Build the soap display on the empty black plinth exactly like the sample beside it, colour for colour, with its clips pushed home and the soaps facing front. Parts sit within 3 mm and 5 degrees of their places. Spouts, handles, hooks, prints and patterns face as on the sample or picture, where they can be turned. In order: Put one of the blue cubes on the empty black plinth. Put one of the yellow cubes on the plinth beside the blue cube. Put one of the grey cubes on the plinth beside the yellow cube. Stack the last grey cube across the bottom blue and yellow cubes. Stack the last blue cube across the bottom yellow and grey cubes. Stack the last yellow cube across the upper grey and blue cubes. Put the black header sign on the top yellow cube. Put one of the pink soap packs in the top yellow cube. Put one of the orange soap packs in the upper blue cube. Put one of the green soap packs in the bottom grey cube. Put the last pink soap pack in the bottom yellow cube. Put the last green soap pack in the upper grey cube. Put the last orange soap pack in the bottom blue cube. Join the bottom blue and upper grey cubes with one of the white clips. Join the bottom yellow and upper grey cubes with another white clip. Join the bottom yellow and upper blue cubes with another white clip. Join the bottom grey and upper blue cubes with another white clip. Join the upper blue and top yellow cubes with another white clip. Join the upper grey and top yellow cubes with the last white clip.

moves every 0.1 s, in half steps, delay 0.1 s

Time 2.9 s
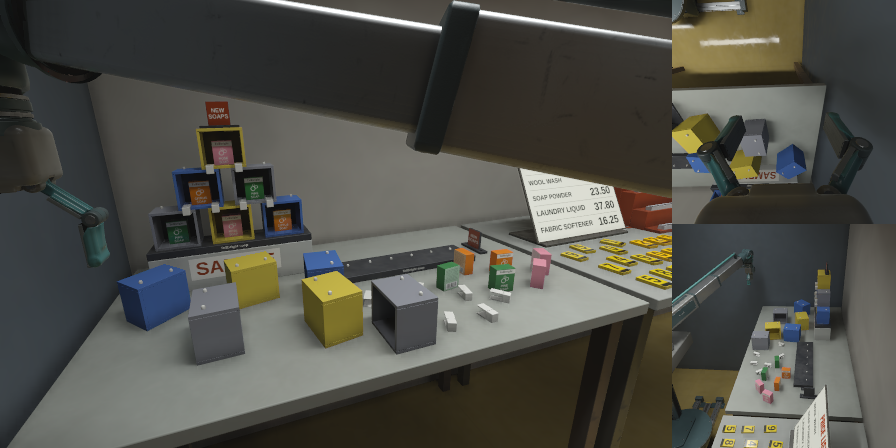C516 R424529320500600500405500470096e448478317

hold
R501504515502502501500
R504512540504504501500
R507520576509510504500
R509528604518516505500
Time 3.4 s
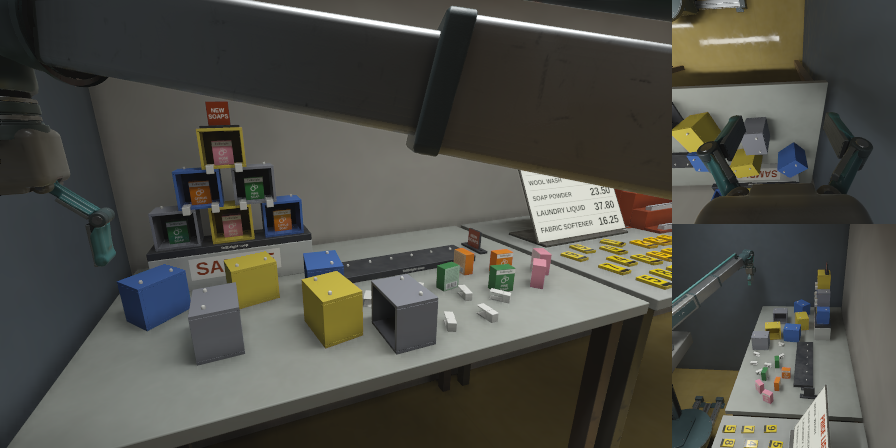C516 R425530324500600501404500471096e449478318

R511532622524524505500
R511534628530528505500
R513534634532532506500
R513534634535532505500
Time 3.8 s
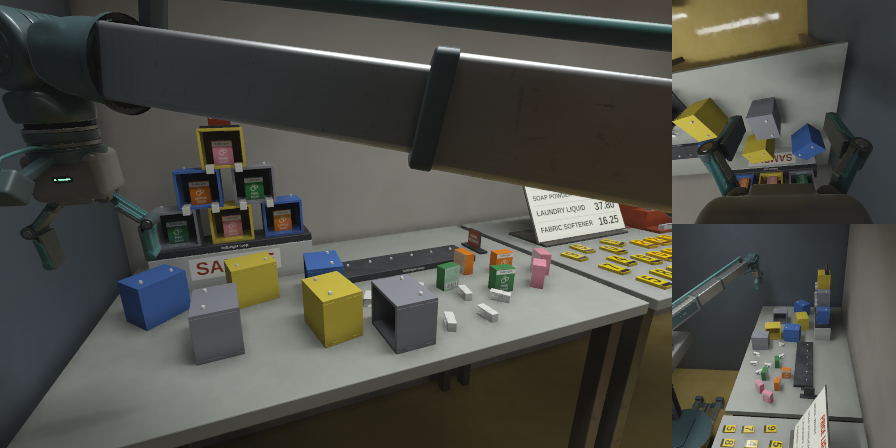C516 R426536343498599515401500485096e451483329

R513532623531530503500
R510526602525524501500
R507518571519518501500
hold
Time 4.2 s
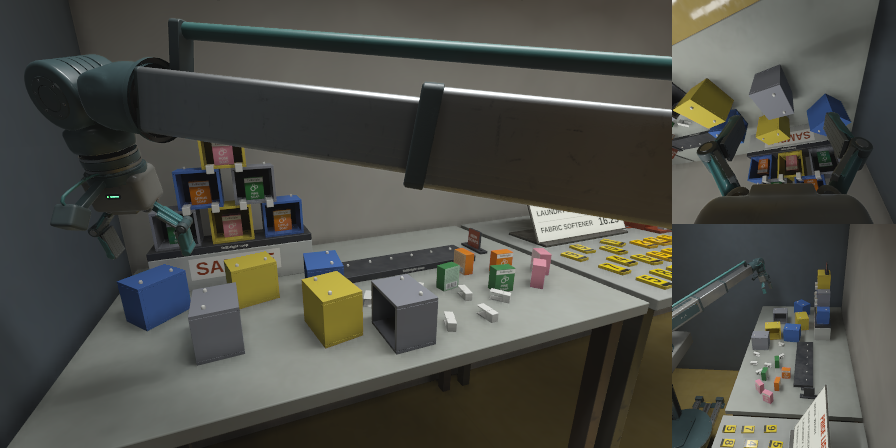C516 R429541363500595531400500501096e452490338

R501504513
hold
hold
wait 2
R500490500e500490500
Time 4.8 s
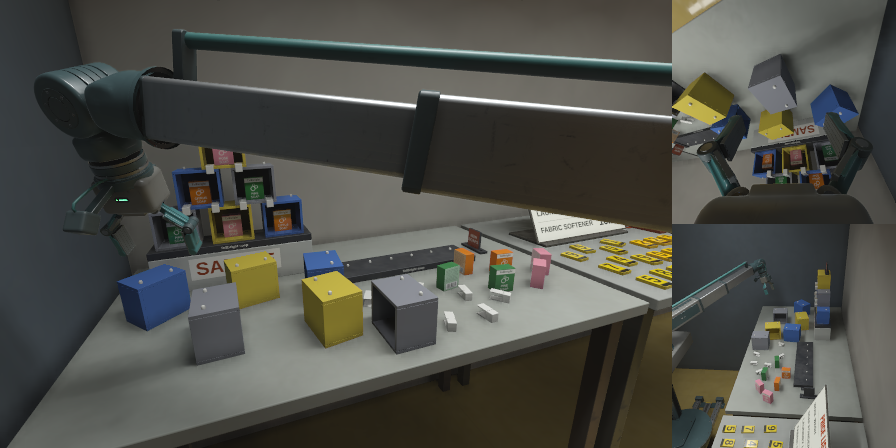C516 R429541366501594534400500504096e452492340

R500474500e500474500
R500454500e500454500
R500438500e499440502
R500434500e499436502
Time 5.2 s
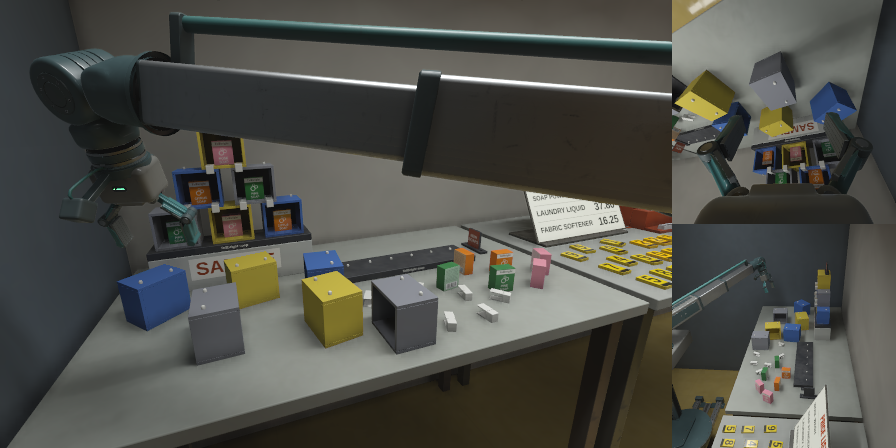C516 R429536366501594534400500504096e452488340

R500438500e500438500
R500442500e500442500
R500444500e500442500
R500448500e500446500
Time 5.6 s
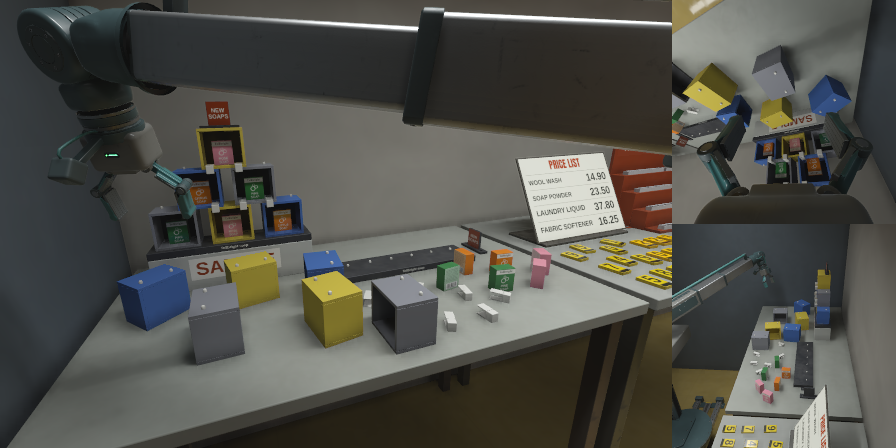C516 R429526366501594534400500504096e452477340

R500458500e500456500
hold
R500490500
hold
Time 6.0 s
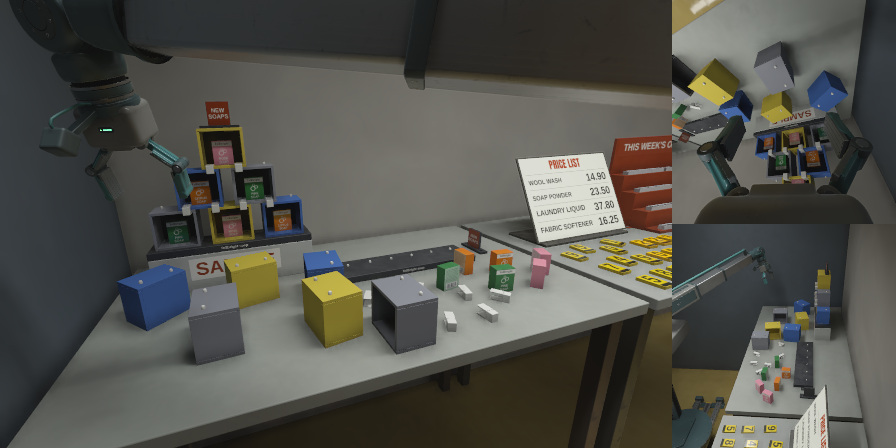C516 R429519366501594534400500504096e452470340

hold
B500501500
B500510500
B500524500
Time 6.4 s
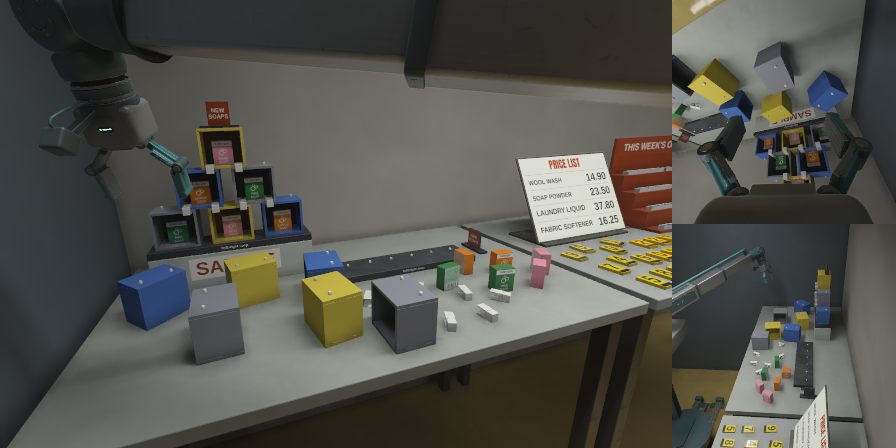C516 R429519366501594534400500504096e452470340

B500536500
B500537500
B500527499
B500511499
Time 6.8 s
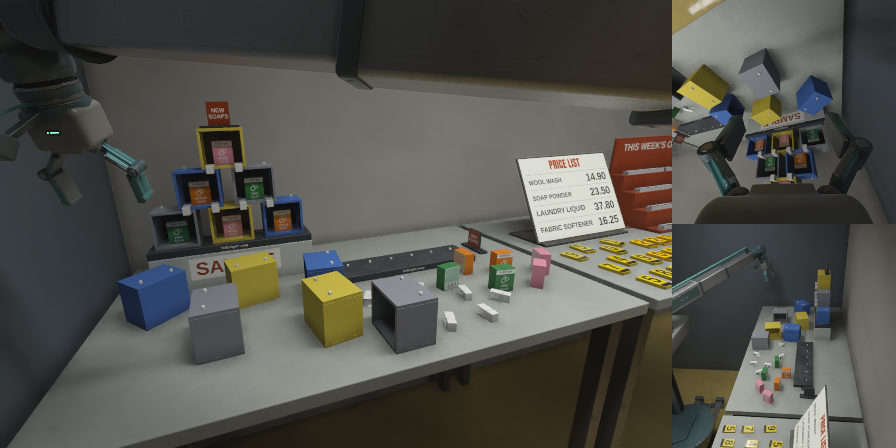C516 R415520362502594534400500504096e440470336

B500501500
B500499500
B500502500
B500504500
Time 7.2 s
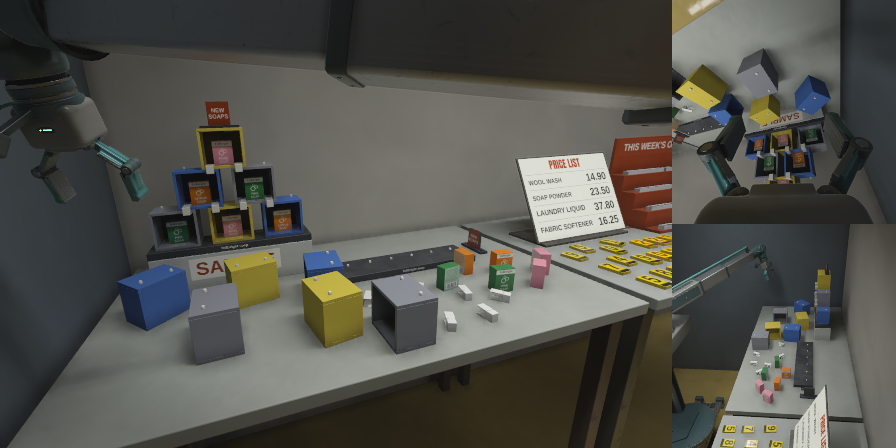C516 R414519362501594534400500504096e437469336

B500505500
B500506500
B500507500
B500508500
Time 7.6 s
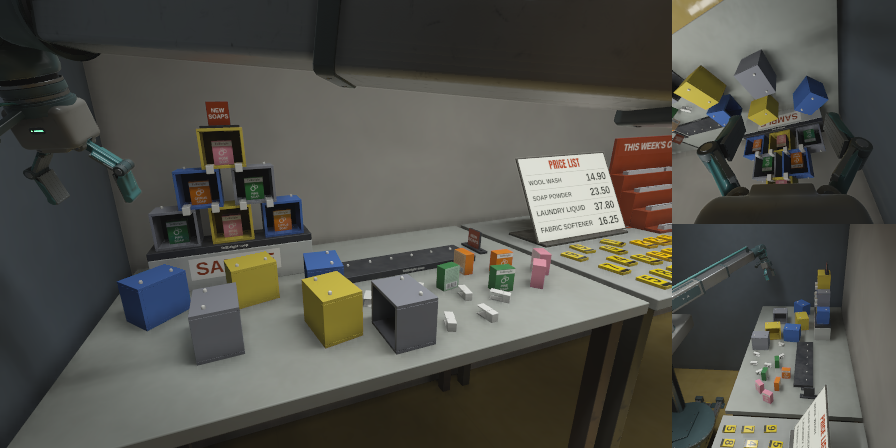C516 R412519361501594534400500504096e435470335

B500508500
B500509500
B500510500
B500510500
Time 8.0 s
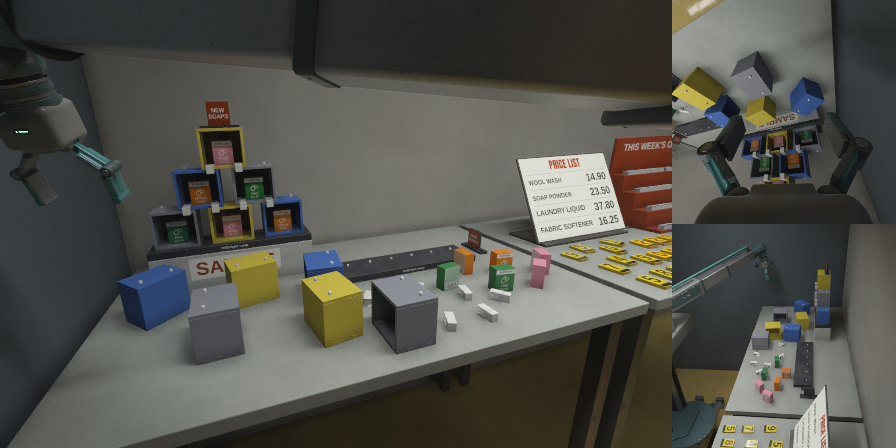C516 R408519360501594534400500504096e432470334

B500510500
B500510500
B500511500
B500511500
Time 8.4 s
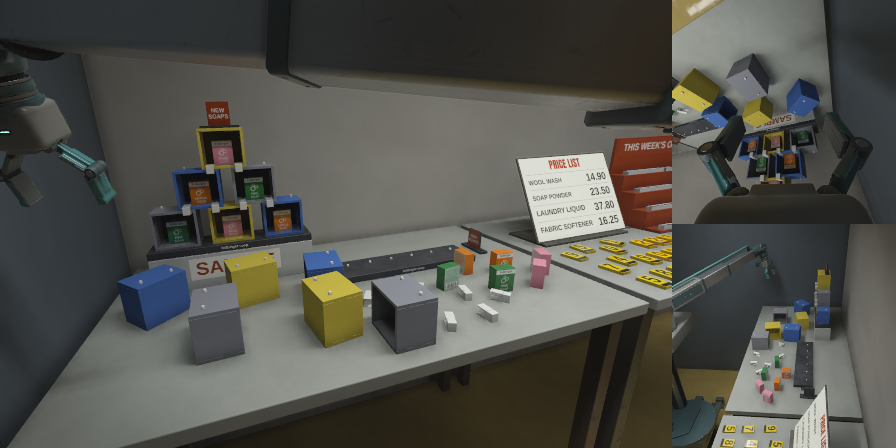C516 R404519359501594534400500504096e428469333

B500511500
B500511500
B500510500
B500510500
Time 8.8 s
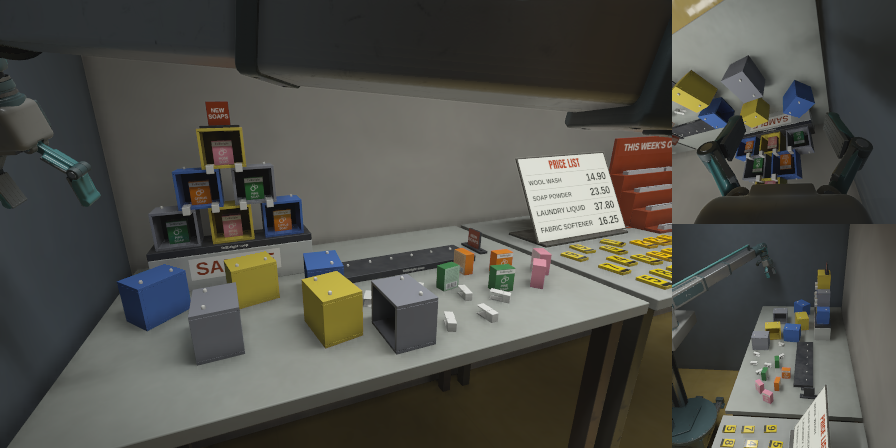C516 R400519357501594534400500504096e423469331

B500510500
B500509500
B500508500
B500508500
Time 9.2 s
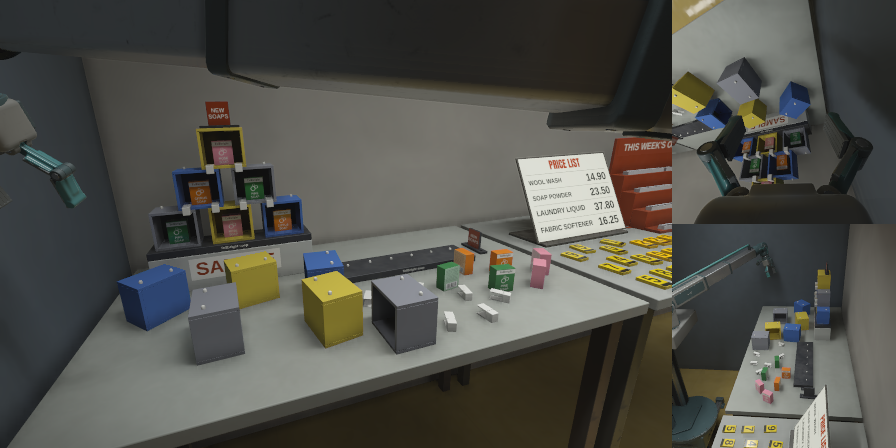C516 R396519356501594534400500504096e419469330

B500507499
B501506500
B500506500
B499505500
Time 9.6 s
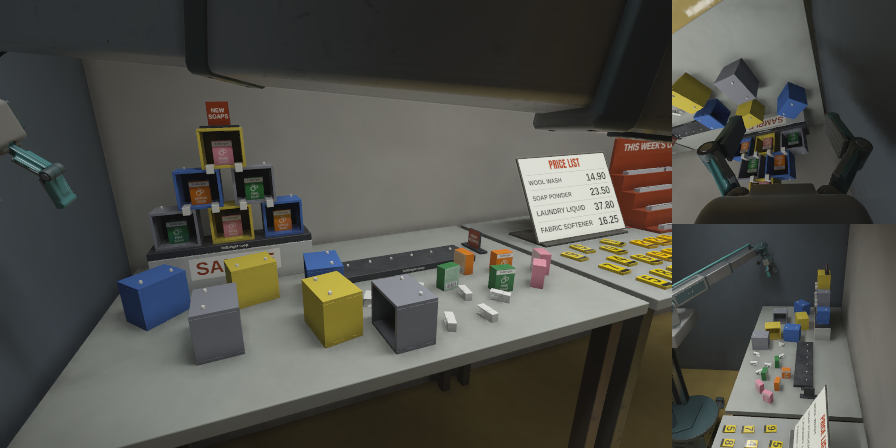C516 R393519356501594534400500504096e416470330

B500503500
B501502500
hold
hold
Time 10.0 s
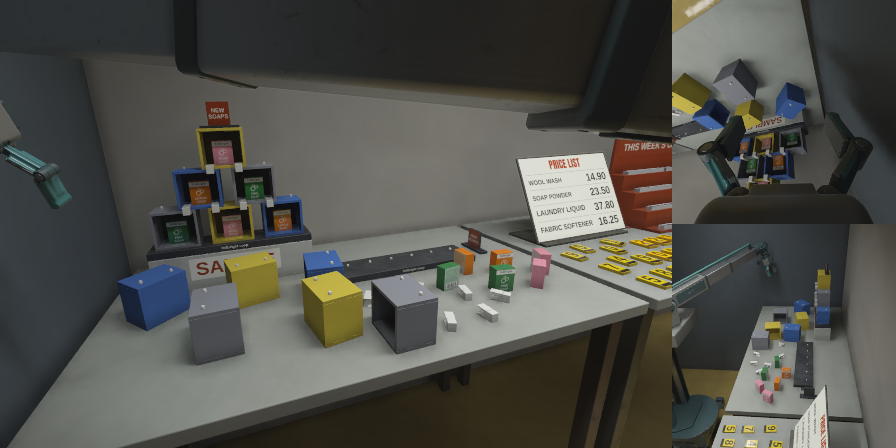C516 R392519355501594534400500504096e415469329

B500501500
B500502500
B500503500
B500504500
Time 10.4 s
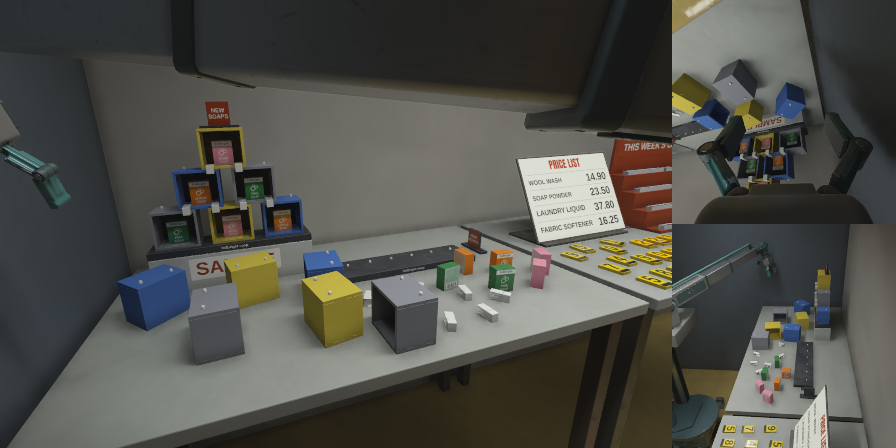C516 R391519355501594534400500504096e414469329

B500504500
B500505500
B500505500
B500505500
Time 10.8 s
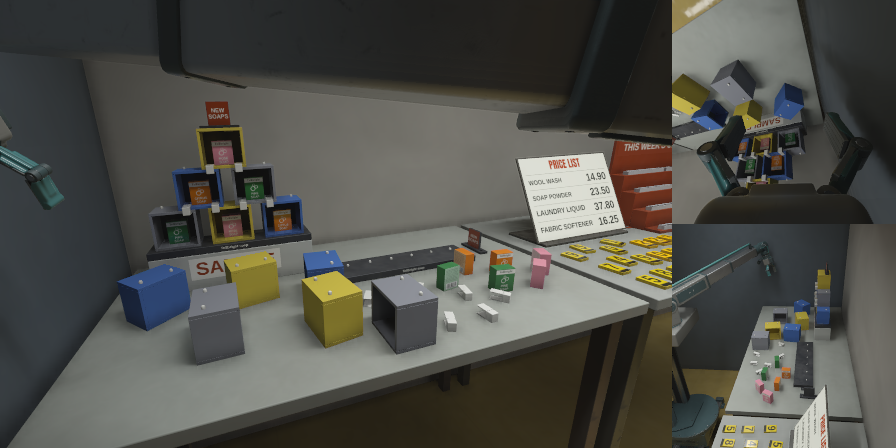C516 R389519354501594534400500504096e413469328

B500505500
B500504500
B500503500
B500503500
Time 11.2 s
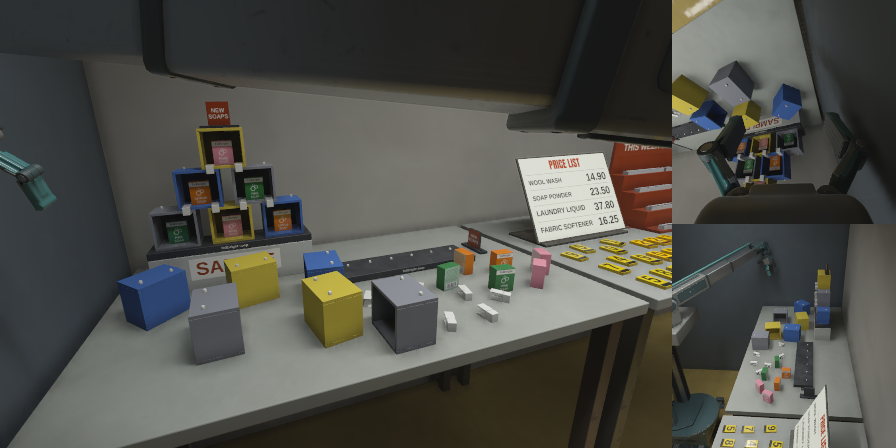C516 R387519354501594534400500504096e411469328

hold
hold
hold
hold
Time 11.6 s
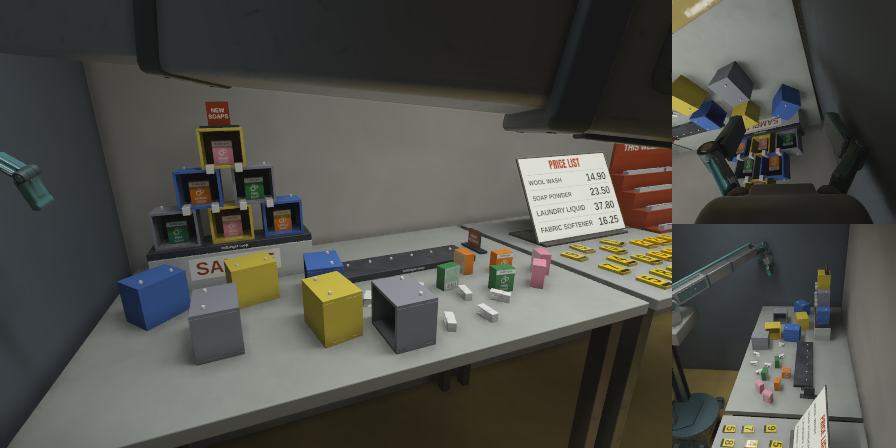C516 R387519354501594534400500504096e410469328

hold
R500500500
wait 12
R505514521497504501500
R510530547494510500500
R516552577489516500500
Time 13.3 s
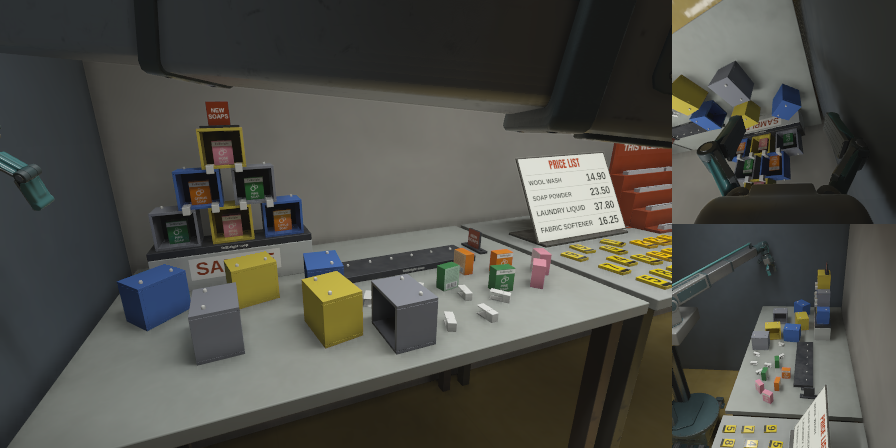C516 R387520354501594534400500505096e410470328

R518564597485520501500
R517572607484522502500
R515576613484524502500
R510578613483524504500
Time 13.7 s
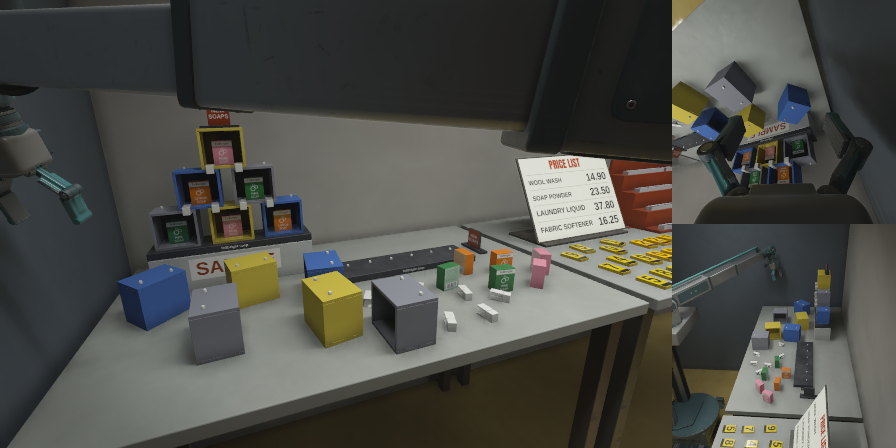C516 R390529368504596527401500515096e411477345

R508578614483524504500
R504578613483524506500
R501578614483526506500
R497580614483526506500
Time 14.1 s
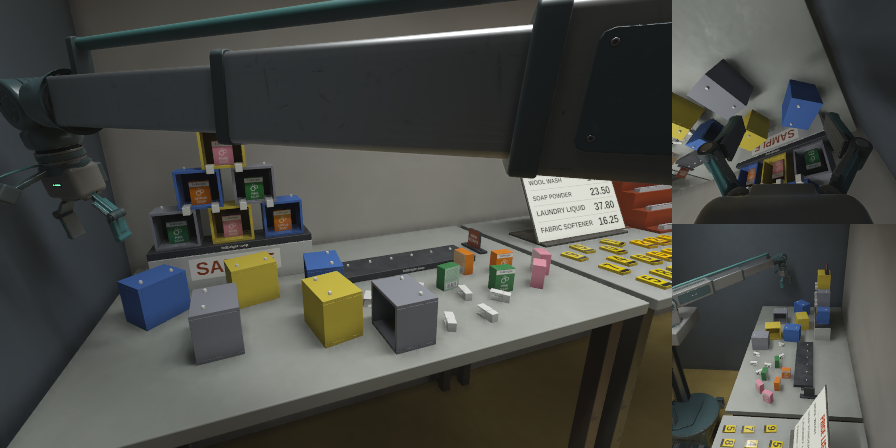C516 R392542387505598517404500528096e411487367

R493580613483526506500
R489580612484526507500
R489580607484526507500
R490574586489522506500
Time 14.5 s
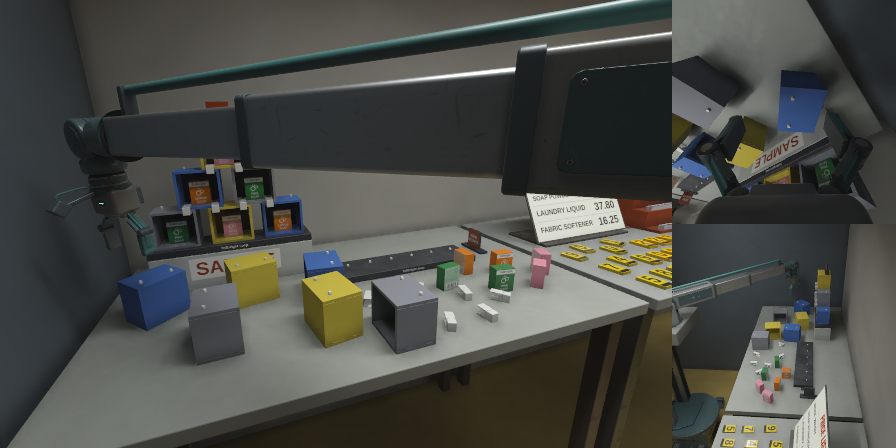C516 R391556406503600506409500543096e411499390

R494568560492514505500
R497544531
R499522513
R500508504500502500500
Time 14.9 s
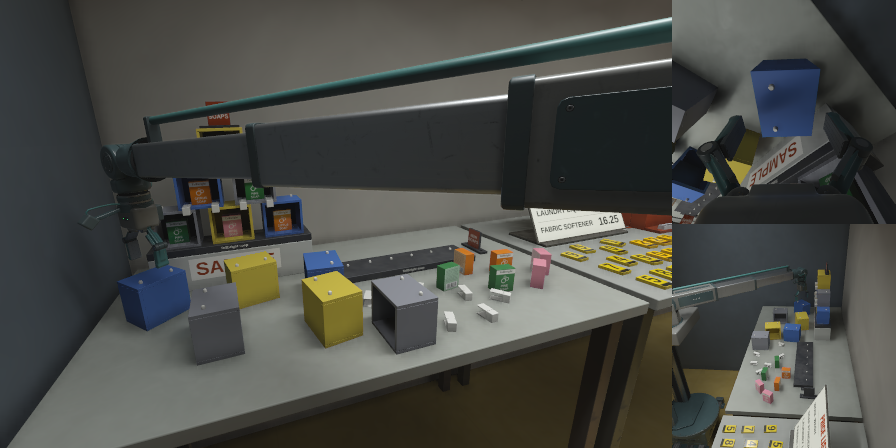C516 R390567418500600500414500551096e410509404

hold
R500500500
hold
R500512500
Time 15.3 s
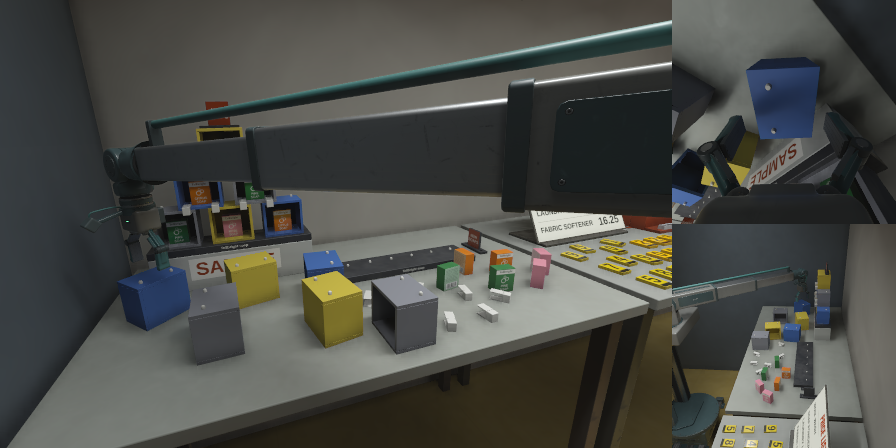C516 R390568418500600500415500552096e410510404

R498536499
R497556501
R497564501
R500554500
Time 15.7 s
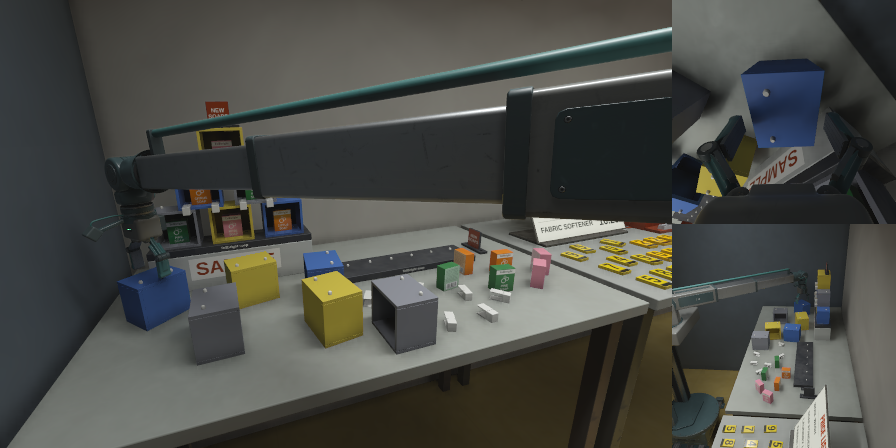C516 R389574418500600500415500552096e410514404

R500534500
hold
hold
R500500500500500500483
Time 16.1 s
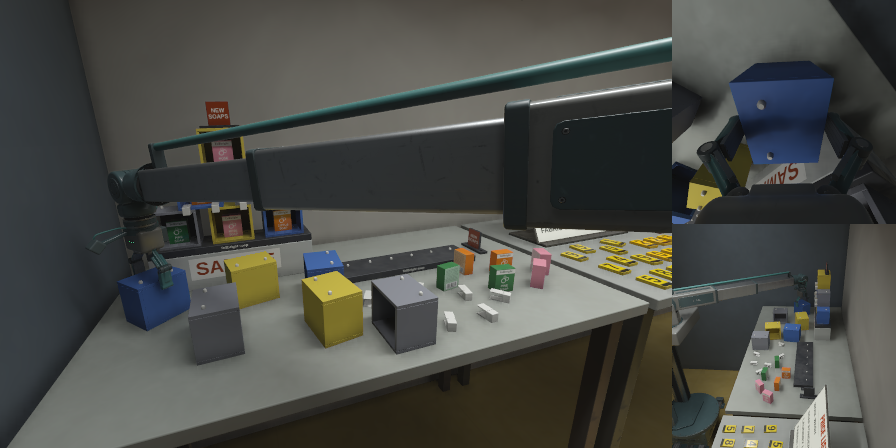C516 R389579418500600500415500552096e410520404

hold
hold
hold
hold
hold
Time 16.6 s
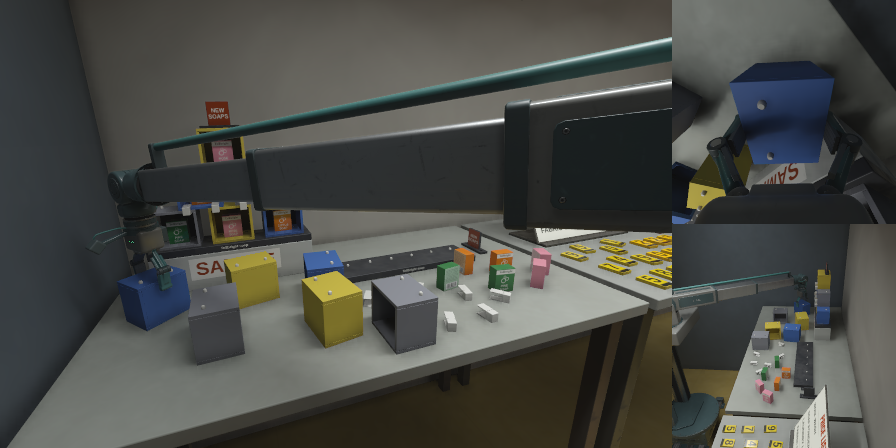C516 R389579418500600500415500552085e410520404

hold
R500500500500500500493
R500500500500500500504
hold
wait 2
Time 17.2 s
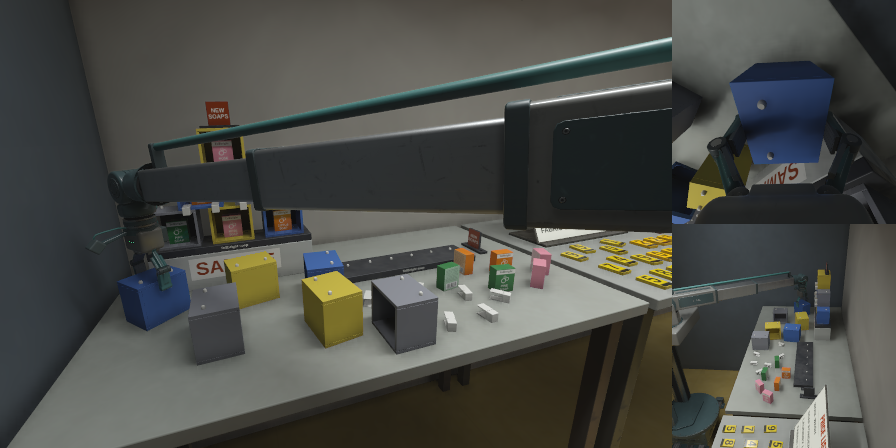C516 R389579418500600500415500552085e410520404

hold
R502474501
R507444503500498500500
R528412511500494500500
R552394520500490500500
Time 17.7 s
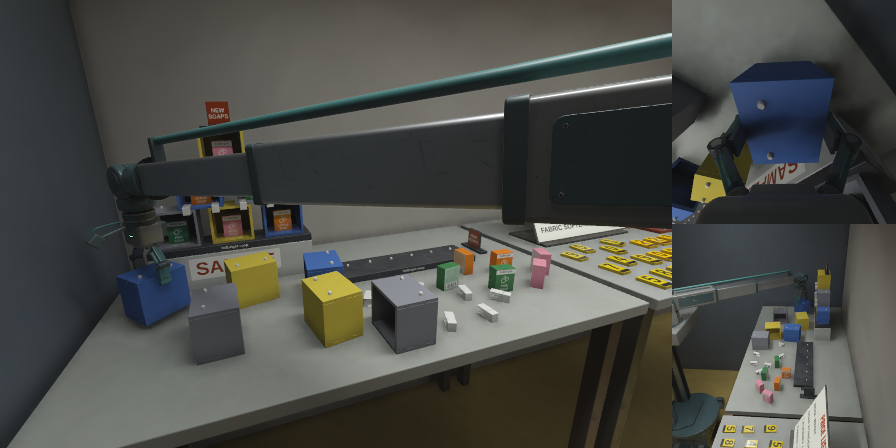C516 R390574419500600500414500552085e410517404

R573392528500486500500
R586396533500484500500
R595406537500480500500
R605414540500476500500
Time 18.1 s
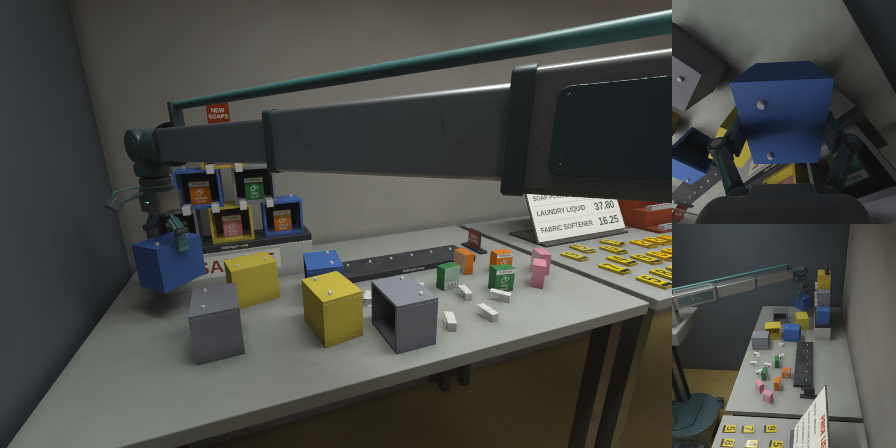C516 R402557423500600500411500545085e420502408

R612428543500470500500
R620438544500466500500
R624454545500462500500
R628464547500460500500
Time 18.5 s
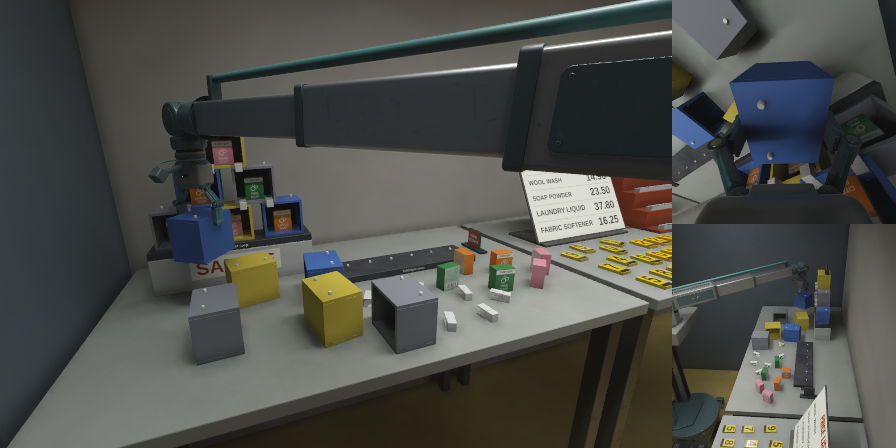C516 R420545430500600500404500529085e437490413

R630480548501456498500
R631492548501454498500
R631504548501452498500
R630510546500452500500
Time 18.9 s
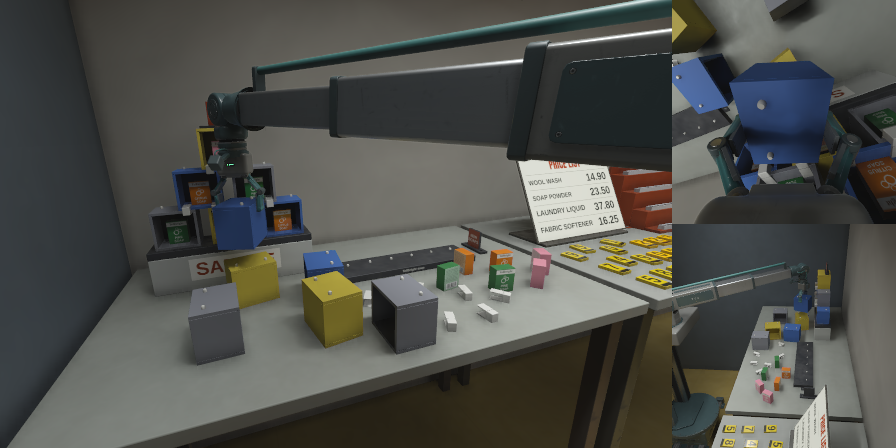C516 R442542438500600500400500504085e457486419

R630516546500452500500
R630518546500452500500
R628518545501452498500
R628518545501450498500
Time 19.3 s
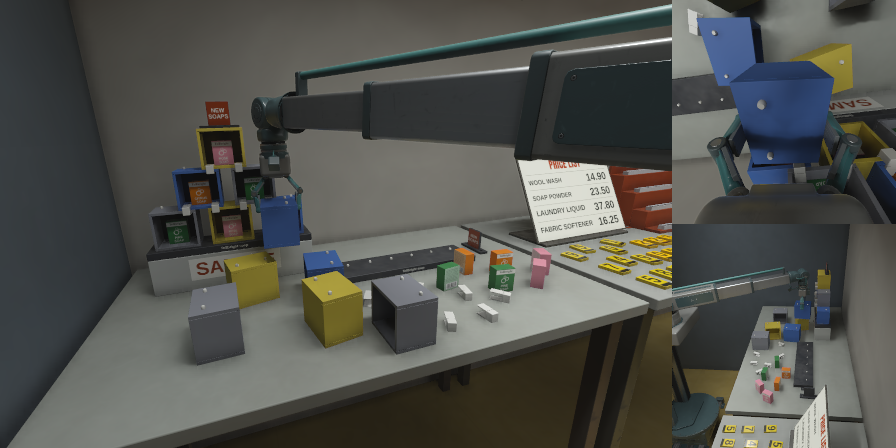C516 R464544445499600500403499476085e477488425

R628518545501450498500
R630518546500450500500
R630518548500452500500
R628518547500452500500
